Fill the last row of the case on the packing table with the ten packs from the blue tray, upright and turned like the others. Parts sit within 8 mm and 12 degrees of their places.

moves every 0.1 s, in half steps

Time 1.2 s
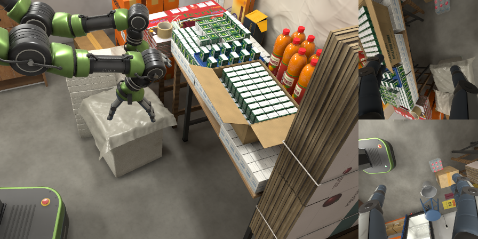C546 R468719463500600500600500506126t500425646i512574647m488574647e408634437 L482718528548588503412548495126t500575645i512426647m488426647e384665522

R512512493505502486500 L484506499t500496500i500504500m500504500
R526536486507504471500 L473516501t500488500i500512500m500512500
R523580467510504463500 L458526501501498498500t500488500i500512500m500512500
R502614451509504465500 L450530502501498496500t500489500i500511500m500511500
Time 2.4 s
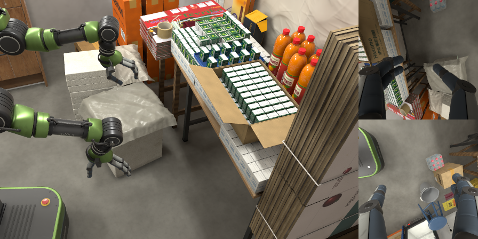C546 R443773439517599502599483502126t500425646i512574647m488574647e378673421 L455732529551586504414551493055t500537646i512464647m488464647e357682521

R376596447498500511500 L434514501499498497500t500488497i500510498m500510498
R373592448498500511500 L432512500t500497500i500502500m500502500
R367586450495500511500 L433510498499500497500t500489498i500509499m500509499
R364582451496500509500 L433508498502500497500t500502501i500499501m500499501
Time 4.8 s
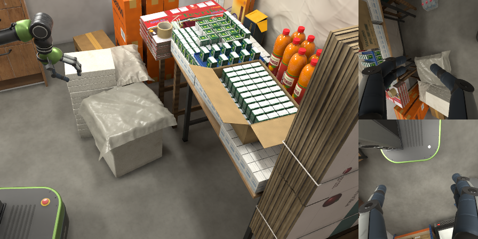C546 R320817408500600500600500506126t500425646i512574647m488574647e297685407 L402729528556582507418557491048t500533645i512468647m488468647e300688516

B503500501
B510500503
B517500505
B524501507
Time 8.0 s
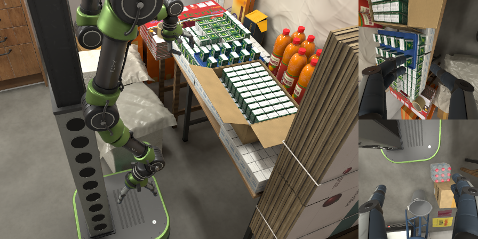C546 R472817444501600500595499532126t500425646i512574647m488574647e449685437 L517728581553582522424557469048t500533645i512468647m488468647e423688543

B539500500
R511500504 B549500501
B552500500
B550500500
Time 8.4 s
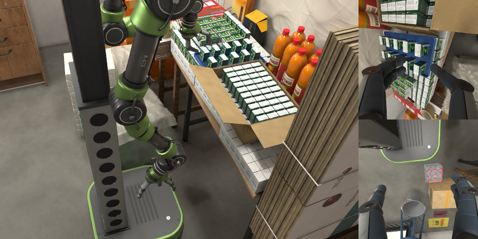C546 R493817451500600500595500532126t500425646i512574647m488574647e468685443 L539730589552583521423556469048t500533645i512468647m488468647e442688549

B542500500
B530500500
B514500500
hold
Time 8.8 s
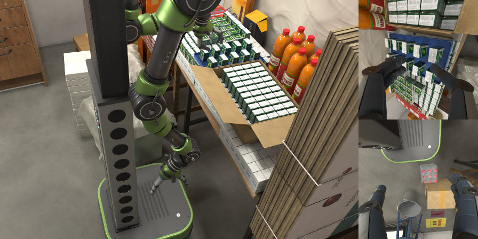C546 R503817455499600500595500532126t500425646i512574647m488574647e480685448 L549729593552583521423556469048t500533645i512468647m488468647e454688553

hold
hold
hold
hold
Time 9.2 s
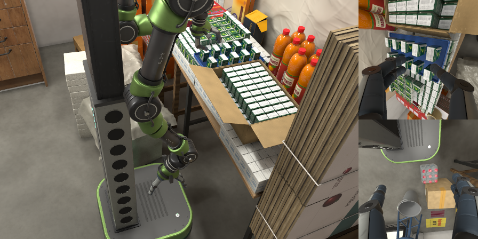C546 R502817454500600500595500532126t500425646i512574647m488574647e480685448 L547729592553582522424557469048t500533645i512468647m488468647e454688553

hold
hold
hold
hold
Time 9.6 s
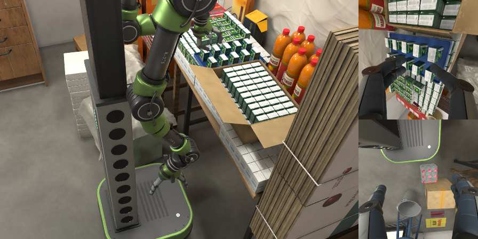C546 R503817455500600500595500532126t500425646i512574647m488574647e480685448 L548729592552582522424557469048t500533645i512468647m488468647e454688554

L499530498496498508500
L504564499493496516500
L508592501490494522500
L510598502488494523500
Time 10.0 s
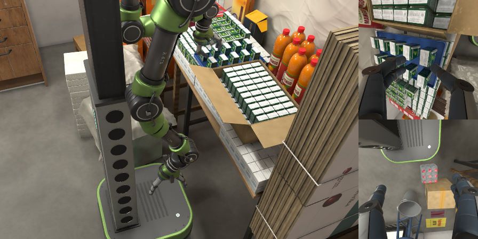C546 R502817455500600500595500532126t500425646i512574647m488574647e480685448 L549741592544588519419548465048t500533645i512468647m488468647e458689555

L507588502490494522500
L504570502493496516500
L502546499496498511500
L499524498
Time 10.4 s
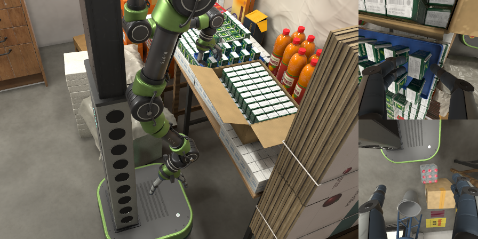C546 R503817455500600500595500532126t500425646i512574647m488574647e480685448 L550753592534593516416538461048t500533645i512468647m488468647e465690558

L492506496
L486492493i500501500m500501500
R500500500 L484486493t500496499i500503499m500503499
L485486492t500497500i500504500m500504500
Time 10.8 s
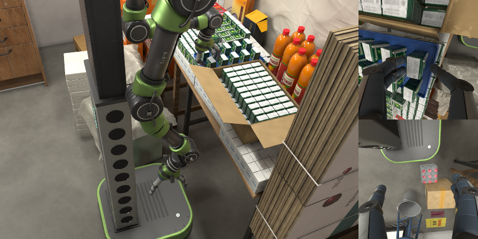C546 R503817455500600500595500532126t500425646i512574647m488574647e480685448 L548752591534593516416537461045t500531645i512469646m488469646e464689558

L488488495t500498500i500502500m500502500
L488488495t500495499i500504499m500504499
Lt500496500i500505500m500505500
hold
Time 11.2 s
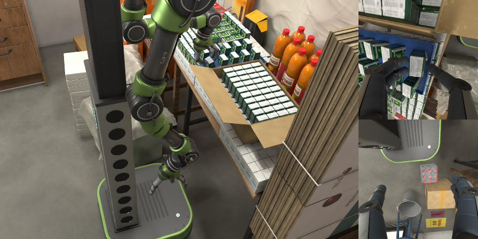C546 R503817455500600500595500532126t500425646i512574647m488574647e480685448 L546750591534593516416538461036t500527645i512474646m488474646e462689557

Lt500497501i500504501m500504501
Lt500496500i500504500m500504500
Lt500496500i500505500m500505500
Lt500499500i500502500m500502500
Lt500496499i500504499m500504499
Lt500492498i500506498m500506498
Lt500491497
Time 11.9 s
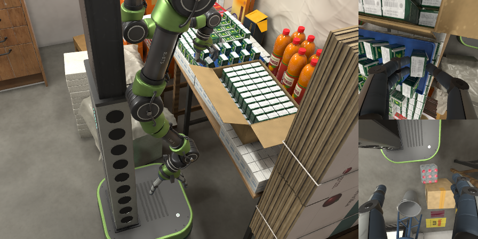C546 R503817455500600500595500532126t500425646i512574647m488574647e480685448 L546750591534593516416538461030t500524645i512477647m488477647e462689557

L499494498500500497500t500491497i500507498m500507498
L499472498502500490500
L497440497507498481500t500492498
L499402490510496471500
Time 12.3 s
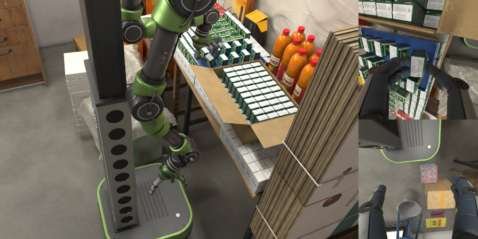C546 R503817455500600500595500532126t500425646i512574647m488574647e480685448 L546744590541590518419545461029t500523645i512477647m488477647e459689556

L503380476507490468500
L520402436494476474500
L537442398477460485500
L551478374465452498500
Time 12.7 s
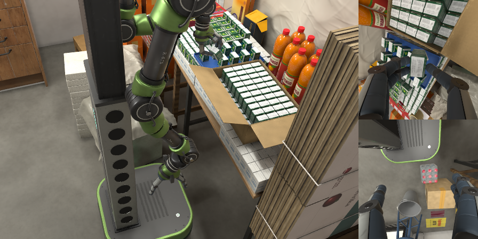C546 R502817455500600500595500532126t500425646i512574647m488574647e480685448 L550728578549584522434553446029t500523645i512477647m488477647e452687556

L554492368459448511500
L554498368461448519500
L554500368464448525500
L553500367468446527500
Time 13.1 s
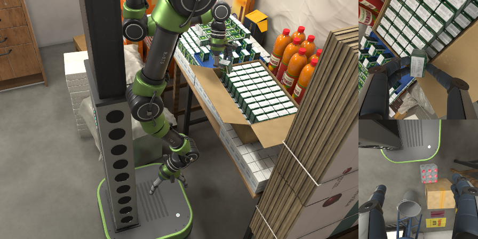C546 R503817455500600500595500532126t500425646i512574647m488574647e480685448 L560728554533593516453531417029t500523645i512477647m488477647e464689561

L553498364471446527500
L553498361475442526500
L556498359477440525500
L557500356478438521500
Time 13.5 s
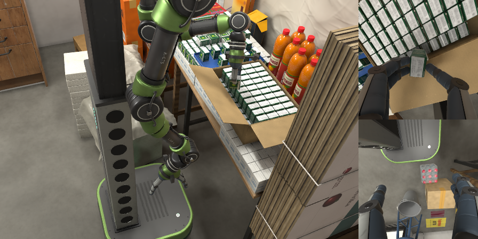C546 R503817455500600500595500532126t500425646i512574647m488574647e480685448 L569728529512599510483512402029t500523645i512477647m488477647e481689559

L558500355479438515500
L558502352478436511500
L555504357478438508500
L545506379483446504500
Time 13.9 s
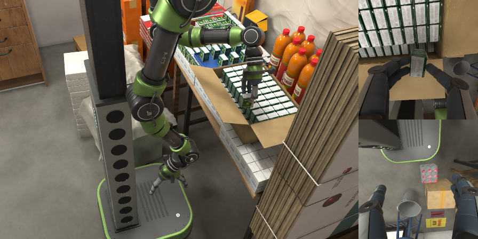C546 R503817455500600500595500532126t500425646i512574647m488574647e480685448 L579729503502600500521500402029t500523645i512477647m488477647e494687553

L532504411487460503500
L519502451493478501500
hold
hold
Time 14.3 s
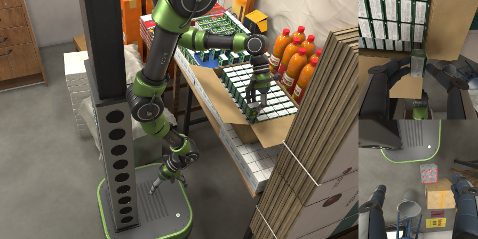C546 R503817454500600500595500532126t500425646i512574647m488574647e480685448 L583729494501600497534497406029t500523645i512477647m488477647e498685549

L498500501499498498500
hold
hold
L505518503507502502500
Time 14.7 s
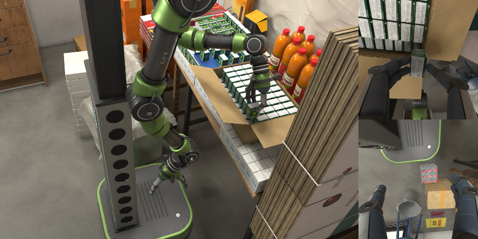C546 R503817455500600500595500532126t500425646i512574647m488574647e480685448 L583730494501600496534496406029t500523645i512477647m488477647e498685549

L512538508511502504500
L511556509505502503500
L503562510494500500500
L496566514481500493500
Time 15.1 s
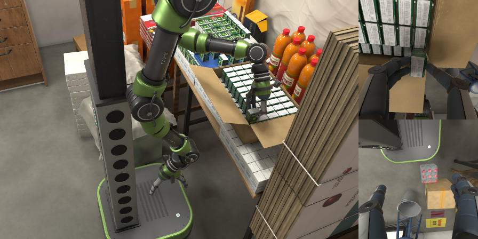C546 R503817454500600500595500532126t500425646i512574647m488574647e480685448 L585740495500600498534498406029t500523645i512477647m488477647e500685548

L491566518473500489500
L490558519466500487500
L491542518466500487500
L495524512475500489500
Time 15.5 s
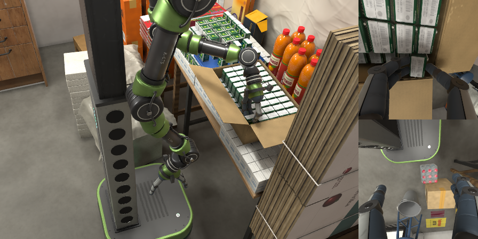C546 R503817455500600500595500532126t500425646i512574647m488574647e480685448 L583750498507597478532477408029t500523645i512477647m488477647e494687554

L495512507485500494500t500494499i500506499m500506499
L497506503t500498500i500502500m500502500
Lt500501500i500499500m500499500
Lt500502500i500498500m500498500
